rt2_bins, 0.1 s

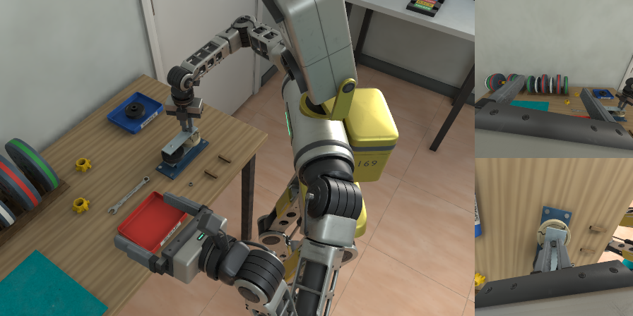R 389 -276 108, 0 1 -100, -98 20 1, 12. L 393 307 500, 84 -53 -7, -53 -81 -24, 110. Base. Camera 257 646 1069, -2 -63 -77, -100 4 0

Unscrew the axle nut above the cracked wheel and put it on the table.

0 128 128 128 128 128 165 255 128 128 128 128 128 128 0 128 128 128
